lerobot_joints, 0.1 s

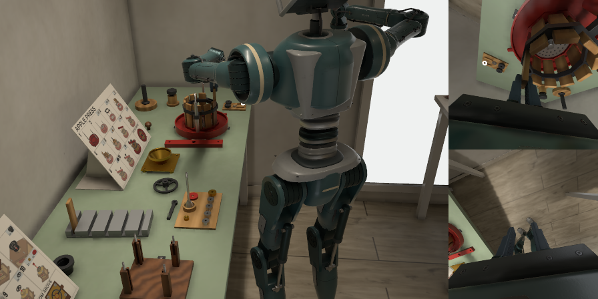R joints 107 73 -102 105 -84 93 68, 422 -378 330, 0 -1 -100, -59 -81 1, 34. L joints 77 14 -88 53 -114 57 -147, 682 89 189, 45 -10 -89, 20 98 -1, 9. Torso joints 497. Base. Camera -1088 759 973, 80 -32 -51, -39 -92 -4
{"right_j1.pos": 107.1, "right_j2.pos": 72.6, "right_j3.pos": -102.0, "right_j4.pos": 105.2, "right_j5.pos": -84.4, "right_j6.pos": 93.1, "right_j7.pos": 68.0, "right_grip.pos": 31, "left_j1.pos": 76.7, "left_j2.pos": 13.6, "left_j3.pos": -88.1, "left_j4.pos": 52.6, "left_j5.pos": -113.8, "left_j6.pos": 57.3, "left_j7.pos": -146.8, "left_grip.pos": 8, "t1.pos": 497.0, "forward.pos": 0.0, "left.pos": 0.0, "turn_left.pos": 0.0}

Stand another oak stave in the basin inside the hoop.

{"right_j1.pos": 107.1, "right_j2.pos": 72.6, "right_j3.pos": -102.0, "right_j4.pos": 105.1, "right_j5.pos": -84.4, "right_j6.pos": 93.1, "right_j7.pos": 68.0, "right_grip.pos": 31, "left_j1.pos": 74.6, "left_j2.pos": 11.9, "left_j3.pos": -88.5, "left_j4.pos": 48.8, "left_j5.pos": -113.8, "left_j6.pos": 55.0, "left_j7.pos": -148.4, "left_grip.pos": 0, "t1.pos": 497.0, "forward.pos": 0.2, "left.pos": -0.1, "turn_left.pos": 0.0}
